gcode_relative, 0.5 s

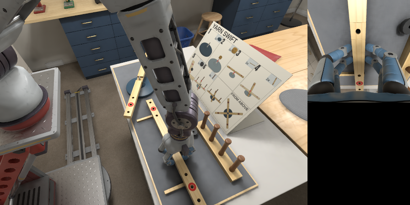R 589 -258 34, 0 0 -100, 100 1 0, 31, tips 19 -23 147, 18 24 147, -18 24 147, -18 -23 147. Base. Camera 448 -479 608, 20 63 -75, 94 -35 -4

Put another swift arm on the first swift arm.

G91 G1 X-0.1 Y0.0 Z14.6 A0.0 B0.0 C0.0 S8.9
M100 (thumb) 0.0 22.8 -10.1
M100 (index) 0.0 -31.6 -15.4
M100 (middle) 0.0 -32.2 -15.6
M100 (ring) 0.0 32.3 -14.7
